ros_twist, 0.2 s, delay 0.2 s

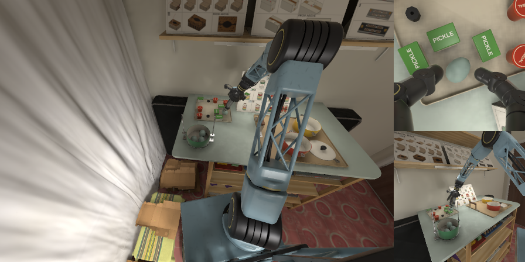R 770 -176 84, 25 29 -92, 80 -60 3, 44, tips 0 -35 176, 30 125 157, 0 33 178, -30 125 157. Base. Camera 18 188 697, 66 -12 -74, -18 -98 0

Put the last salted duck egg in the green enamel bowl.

twist: {linear: {x: -0.001, y: -0.003, z: -0.004}, angular: {x: 0.00, y: 0.00, z: 0.00}}
gripper: {position: 0.044}
thumb: {thumb_x: 0.000, thumb_y: 0.000, thumb_z: 0.000}
index: {index_x: 0.000, index_y: 0.000, index_z: 0.000}
middle: {middle_x: 0.000, middle_y: 0.000, middle_z: 0.000}
ring: {ring_x: 0.000, ring_y: 0.000, ring_z: 0.000}
cmd_vel: {linear: {x: 0.000, y: 0.000}, angular: {z: 0.00}}
